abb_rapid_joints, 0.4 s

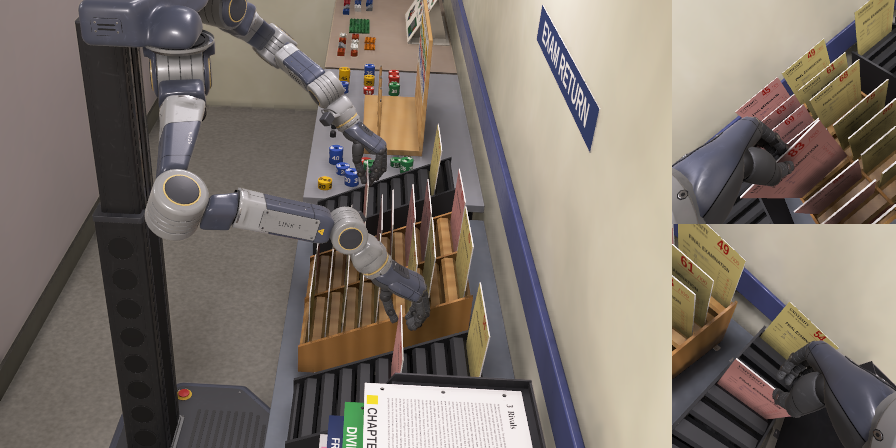R joints 77 65 -105 82 60 -36 10, 516 -379 1034, 0 0 -100, 99 10 0, 14, tips 15 33 124, 21 61 126, 4 61 125, -13 62 121, -27 64 110. L joints 61 53 -111 110 20 -58 58, 441 112 1061, 0 -12 -99, -98 18 -2, 0, tips 15 -40 124, 21 -54 126, 4 -52 124, -12 -48 122, -27 -50 109. Torso joints 824. Base. Camera 422 -1627 2014, -3 85 -53, 100 5 3
T_ROB_R: MoveAbsJ [77.3,65.0,-105.1,82.0,60.4,-36.0,9.5], vmax, fine, tool0;
T_ROB_R: g_MoveTo 13.6;
T_ROB_R: Set_thumb [15.1,32.9,123.8];
T_ROB_R: Set_index [20.9,61.5,125.6];
T_ROB_R: Set_middle [3.9,61.4,125.3];
T_ROB_R: Set_ring [-12.9,61.7,121.3];
T_ROB_R: Set_little [-27.5,63.5,109.6];
T_ROB_L: MoveAbsJ [61.3,52.8,-111.2,110.2,20.4,-57.6,58.3], vmax, fine, tool0;
T_ROB_L: g_MoveTo 0.0;
T_ROB_L: Set_thumb [14.8,-39.6,124.4];
T_ROB_L: Set_index [20.5,-53.7,125.7];
T_ROB_L: Set_middle [3.6,-51.8,124.4];
T_ROB_L: Set_ring [-12.1,-47.9,122.1];
T_ROB_L: Set_little [-27.5,-50.0,109.1];
Set_torso [823.7];
Set_base [0.0,0.0,0.0];

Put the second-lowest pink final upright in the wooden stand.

T_ROB_R: MoveAbsJ [76.5,62.5,-105.9,78.9,59.5,-33.8,8.1], vmax, fine, tool0;
T_ROB_R: g_MoveTo 13.7;
T_ROB_R: Set_thumb [15.0,32.7,123.9];
T_ROB_R: Set_index [20.8,61.6,125.6];
T_ROB_R: Set_middle [3.9,60.9,124.6];
T_ROB_R: Set_ring [-12.9,61.4,121.3];
T_ROB_R: Set_little [-27.4,63.6,109.6];
T_ROB_L: MoveAbsJ [61.7,49.7,-114.8,105.4,16.6,-53.4,57.8], vmax, fine, tool0;
T_ROB_L: Set_thumb [14.1,-50.0,121.1];
T_ROB_L: Set_index [20.5,-46.7,123.7];
T_ROB_L: Set_middle [3.8,-51.0,124.0];
T_ROB_L: Set_ring [-11.6,-45.5,121.1];
T_ROB_L: Set_little [-27.9,-49.7,109.1];
Set_base [0.1,0.0,0.0];
